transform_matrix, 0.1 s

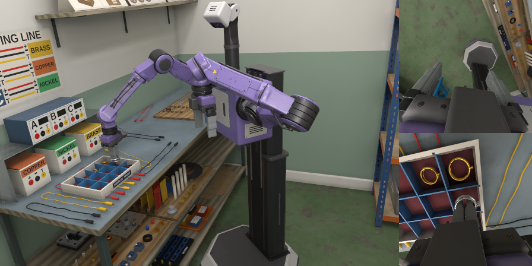R 576 -203 61, 0 0 -100, -74 -67 0, 6. L 317 281 302, 0 0 -100, 0 -100 0, 94. Base. Camera 735 1261 714, -35 -86 -37, -91 40 -8
right matrix: 0.671 -0.741 0.002 0.576 -0.741 -0.671 -0.003 -0.203 0.004 0.001 -1.000 0.061; gripper: 0.006
left matrix: 1.000 0.001 0.001 0.317 0.001 -1.000 0.000 0.281 0.001 0.000 -1.000 0.302; gripper: 0.094
base: 0.000 0.000 0.000

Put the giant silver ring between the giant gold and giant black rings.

right matrix: 0.672 -0.741 0.002 0.576 -0.741 -0.672 -0.003 -0.203 0.004 0.001 -1.000 0.036; gripper: 0.009
left matrix: 1.000 0.001 0.001 0.317 0.001 -1.000 0.000 0.280 0.001 0.000 -1.000 0.302
